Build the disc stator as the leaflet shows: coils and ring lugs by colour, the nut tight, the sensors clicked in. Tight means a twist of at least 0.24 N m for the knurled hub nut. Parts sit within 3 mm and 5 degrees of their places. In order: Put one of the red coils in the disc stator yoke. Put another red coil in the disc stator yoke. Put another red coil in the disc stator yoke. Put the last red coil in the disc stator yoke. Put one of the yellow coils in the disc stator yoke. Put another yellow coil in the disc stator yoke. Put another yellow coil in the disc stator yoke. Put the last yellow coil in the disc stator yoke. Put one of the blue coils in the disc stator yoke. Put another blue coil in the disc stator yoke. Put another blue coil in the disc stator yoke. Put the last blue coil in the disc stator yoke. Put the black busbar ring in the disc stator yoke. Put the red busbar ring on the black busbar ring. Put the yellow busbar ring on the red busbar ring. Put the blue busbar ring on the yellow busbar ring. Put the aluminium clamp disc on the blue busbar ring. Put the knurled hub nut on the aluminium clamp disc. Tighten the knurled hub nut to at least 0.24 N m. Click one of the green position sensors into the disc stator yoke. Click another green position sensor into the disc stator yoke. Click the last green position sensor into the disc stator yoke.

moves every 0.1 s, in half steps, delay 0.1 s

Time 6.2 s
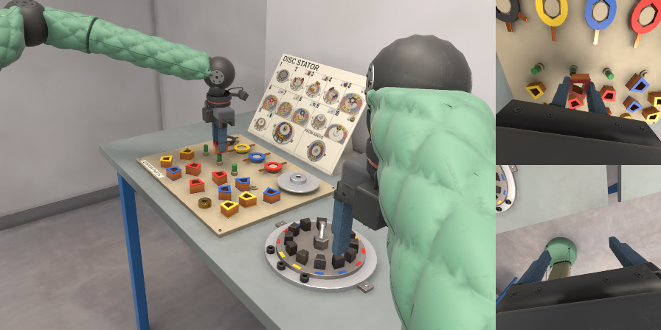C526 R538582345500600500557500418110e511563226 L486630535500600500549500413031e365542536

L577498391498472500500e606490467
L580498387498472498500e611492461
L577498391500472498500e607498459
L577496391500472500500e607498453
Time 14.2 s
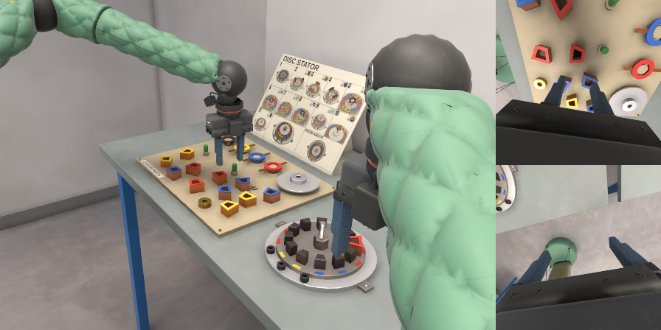C526 R537582345500600500557500418110e511563226 L486629514500600500588500547046e365536535

L485520513
hold
hold
hold
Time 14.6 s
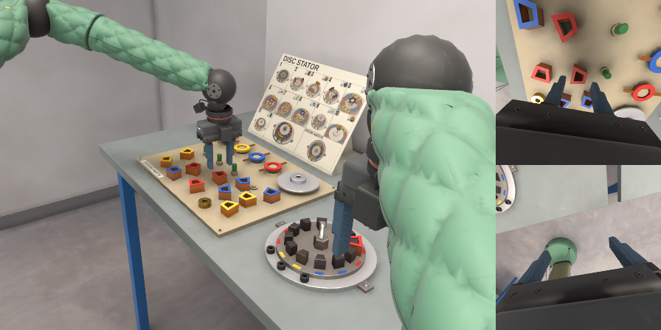C526 R538583345500600500557500418110e511563226 L483632517500600500587500549046e364537535

L498498502
L500504502
L502520500
L500538500
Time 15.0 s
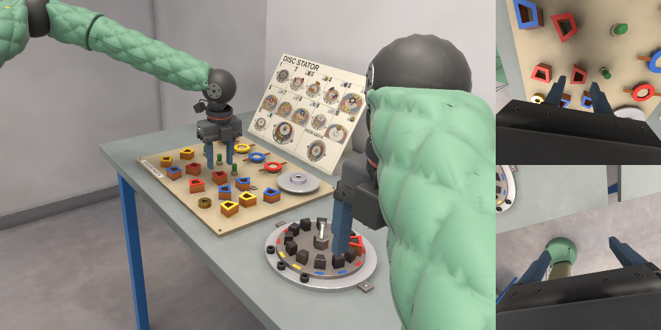C526 R538582345500600500557500418110e511563226 L483633517500600500587500549046e364538536

L498542500e516538507
L496534500e509548511
L496520502e512538507
L496512502502500500460e512522503
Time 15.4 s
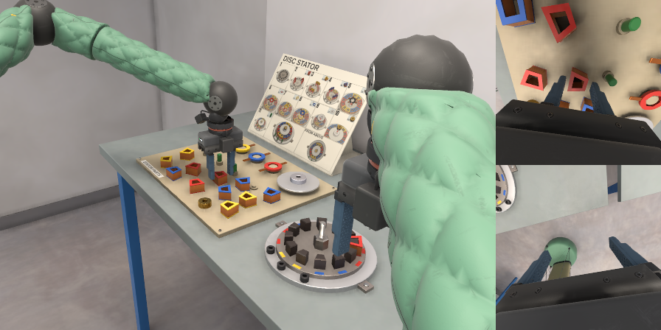C526 R538582345500600500557500418110e511563226 L484642517500600500587500549046e365545537

L498502500502500498460
L498498500500500498460
L498498500500500500468
hold
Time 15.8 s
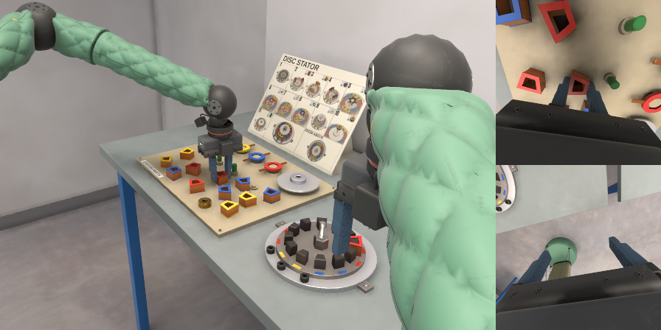C526 R538582345500600500557500418110e511563226 L484643517500600501587499549031e365546537

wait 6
L496500502
hold
hold
L498500502
